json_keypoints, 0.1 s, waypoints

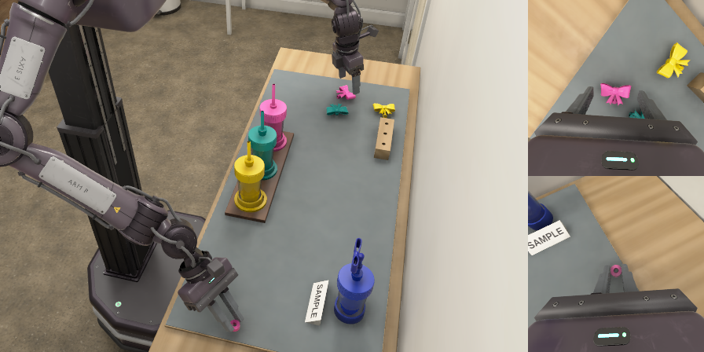R 422 -467 845, 58 -28 -77, -43 -90 0, 19. L 542 394 864, 14 10 -99, 57 -82 0, 81. Base. Camera 614 -995 1823, -17 69 -71, 97 24 1
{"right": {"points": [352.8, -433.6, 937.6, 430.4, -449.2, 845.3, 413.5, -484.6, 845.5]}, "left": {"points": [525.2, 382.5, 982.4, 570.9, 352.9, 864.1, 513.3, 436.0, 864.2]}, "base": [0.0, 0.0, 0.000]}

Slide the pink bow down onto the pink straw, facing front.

{"right": {"points": [371.7, -409.4, 990.0, 444.5, -417.1, 893.7, 435.5, -446.9, 894.3]}, "left": {"points": [525.1, 383.1, 982.1, 570.9, 353.5, 863.8, 513.3, 436.6, 864.0]}, "base": [-0.2, 0.0, 0.000]}
